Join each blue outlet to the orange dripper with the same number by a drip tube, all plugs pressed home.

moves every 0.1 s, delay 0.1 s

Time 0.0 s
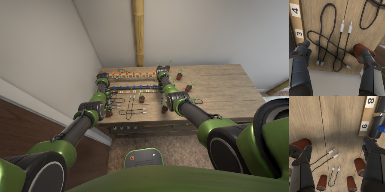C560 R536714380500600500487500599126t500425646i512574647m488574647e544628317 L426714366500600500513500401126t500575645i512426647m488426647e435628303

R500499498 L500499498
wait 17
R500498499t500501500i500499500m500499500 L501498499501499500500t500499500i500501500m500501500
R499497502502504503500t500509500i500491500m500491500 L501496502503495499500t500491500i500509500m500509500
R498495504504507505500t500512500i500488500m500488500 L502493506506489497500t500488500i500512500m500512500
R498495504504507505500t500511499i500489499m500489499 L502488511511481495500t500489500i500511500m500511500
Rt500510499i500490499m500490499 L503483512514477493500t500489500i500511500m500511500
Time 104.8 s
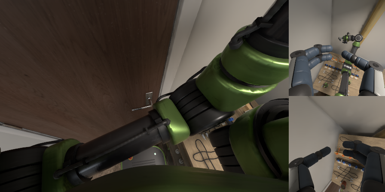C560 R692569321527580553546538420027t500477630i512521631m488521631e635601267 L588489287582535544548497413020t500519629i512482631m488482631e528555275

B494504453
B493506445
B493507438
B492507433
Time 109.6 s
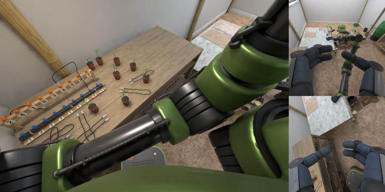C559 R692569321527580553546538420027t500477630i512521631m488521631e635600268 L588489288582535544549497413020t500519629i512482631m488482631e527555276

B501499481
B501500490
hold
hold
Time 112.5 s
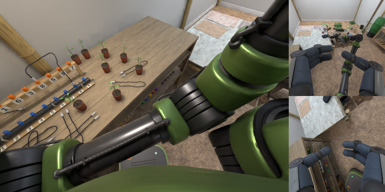C559 R692569321527580553546538420027t500477630i512521631m488521631e635600268 L588489288582535544549497413020t500519629i512482631m488482631e528555276

R475504514502494497500 L482509543496490503500
R467505519503492496500 L476512557494486503500
R460506523503490496500 L470514566493484504500
R457506524503489495500 L466516569493482504500
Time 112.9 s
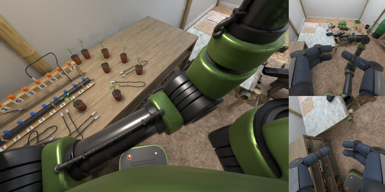C559 R685570325526578557552538424027t500477630i512521631m488521631e633605270 L583491301576540551558495418020t500519629i512482631m488482631e524556284

R455507523504489495500 L462517569492482504500
R454507522504489495500 L459518567492481504500
R452507522504488495500 L455518565492481504500
R451507522504488495500 L453518563492481504500
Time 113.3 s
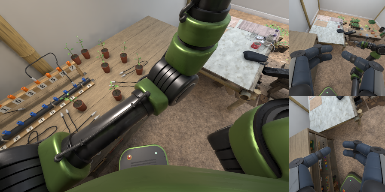C560 R670573334523574563564537433027t500477630i512521631m488521631e627612274 L570498326562549562574491434020t500519629i512482631m488482631e515557297

R450508521504488495500 L450518561491482503500
R450508520504488495500 L448518559491482502500
R449507520504487496500 L445519556491482502500
R448507519504487496500 L443520554491481502500
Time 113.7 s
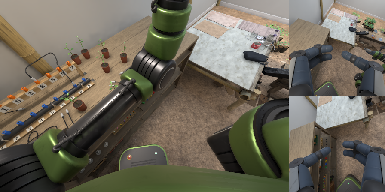C560 R652576342519570569575535444027t500477630i512521631m488521631e620620279 L553505349545558568587488453020t500519629i512482631m488482631e504559309

R447507518504488496500 L441520552491481502500
R447507518504488495500 L439521549491481502500
R446506518505487495500 L436521547491481501500
R445506517505487496500 L435522544491482501500
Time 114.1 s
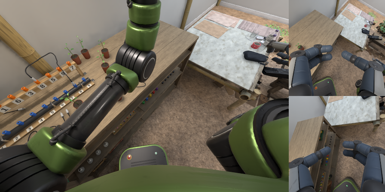C560 R634578350512565575585533458027t500477630i512521631m488521631e612626284 L533512368528567569596486475020t500519629i512482631m488482631e491561319

R444506517505487496500 L434523541490482500500
R443506516505487496500 L433524538490482500500
R443506516505487496500 L431525536490482500500
R443506515506487496500 L430526534490482500500
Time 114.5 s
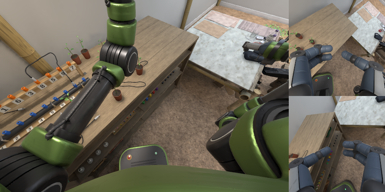C560 R615581356503560580592530474027t500477630i512521631m488521631e602632288 L510521384512575565599485499020t500519629i512482631m488482631e477564326

R443505514506487496500 L429527531490482499500
R442504514506487497500 L429528528490482498500
R442504513506487497500 L428528525490482498500
R442503512506487497500 L427528522490482498500
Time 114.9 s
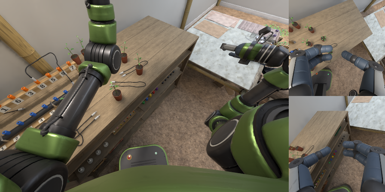C560 R594583362493555583596526491027t500477630i512521631m488521631e592636291 L485531396500583556596485523020t500519629i512482631m488482631e461567330

R443503511507487497500 L426529519491482498500
R443503511507487498500 L426531516491482497500
R444503510507487498500 L426532513491482497500
R444503510506487499500 L426531511491482497500
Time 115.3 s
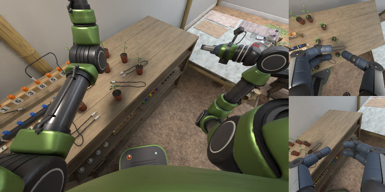C560 R574584367482549586597523508027t500477630i512521631m488521631e582640293 L459542404491589544588487545020t500519629i512482631m488482631e447571331

R445502509506488499500 L425532508491482496500
R445503508506488499500 L425533505491482496500
R446503508507488499500 L425533501492482496500
R447503508507488499500 L426534498493482496500
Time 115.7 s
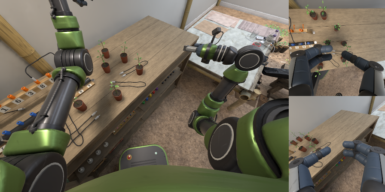C560 R554585371470543585595520523027t500477630i512521631m488521631e572643294 L433554407487594531576489565020t500519629i512482631m488482631e432574330

R448504508506489499500 L426534495493481495500
R449504508506489500500 L426534493493481495500
R449505507506489500500 L427534490494481495500
R450506507506489500500 L428535487494482495500
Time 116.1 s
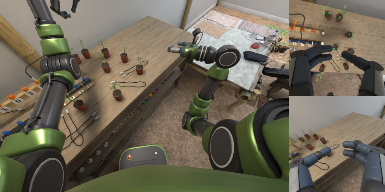C560 R536587375459537583591516538027t500477630i512521631m488521631e564644294 L407566406488597519558492581020t500519629i512482631m488482631e418578327

R451506507506490500500 L429534484495482495500
R452507508505490500500 L429534481495481495500
R452507508505491500500 L430535479495481495500
R453509508505491500500 L431534476496481495500
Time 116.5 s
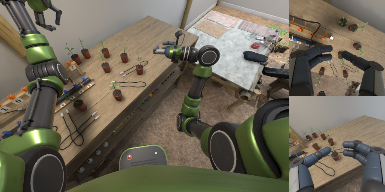C560 R518589378448531580586513550027t500477630i512521631m488521631e557645293 L381579402491599509538495592020t500519629i512482631m488482631e406582321

R453509508505491501500 L432535473496481496500
R454511508504491501500 L433535470497481496500
R454511507504492501500 L435535467497481496500
R454512506504492500500 L437535465497481496500
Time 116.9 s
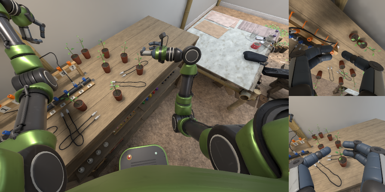C560 R501592381440526575579510560027t500477630i512521631m488521631e551645294 L357592393496600502515498599020t500519629i512482631m488482631e394586314

R454513505505492500500 L439535462497481496500
R455514505504492500500 L440535460498482496500
R456515505504493500500 L442536458498482497500
R456516504504493500500 L444537455498482497500
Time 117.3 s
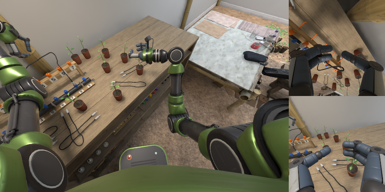C560 R484597384433523570573507568027t500477630i512521631m488521631e546645294 L334604380502600499492502600020t500519629i512482631m488482631e385589306

R456517502504494500500 L447537453498481497500
R456518501503494500500 L449538452499482497500
R457518500503494500500 L452540450499482497500
R458518500503494500500 L456541450499483498500
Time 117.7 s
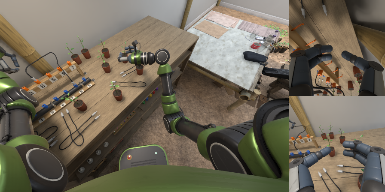C560 R468603385427520566568504574027t500477630i512521631m488521631e540644294 L315618365507600497470505595020t500519629i512482631m488482631e377593296

R462517499503495500500 L462541453499484498500
R468515498503496500500 L469540459499487499500
R478511498502497500500 L478539469499490499500
R486507498 L487538478499494500500
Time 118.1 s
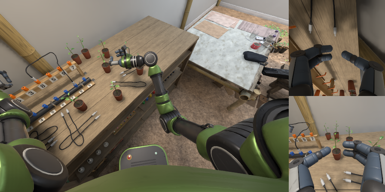C560 R453610386423518562563501578027t500477630i512521631m488521631e536643295 L300633348511599498452507587020t500519629i512482631m488482631e372598287

R494504499 L495532489
L499526495
L501515498
hold
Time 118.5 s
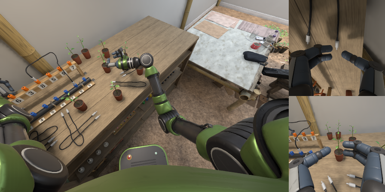C560 R449612385422517561562500579027t500477630i512521631m488521631e535642295 L296646343511599497447508585020t500519629i512482631m488482631e372601284

L501500499
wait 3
L502498499
R502499500 L503497500
R503499500 L504497501
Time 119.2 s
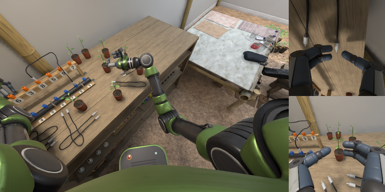C560 R449612385422517561562500579027t500477630i512521631m488521631e534642295 L296648343511599497448508585020t500519629i512482631m488482631e372602283

hold
R503499499
L502499499
hold
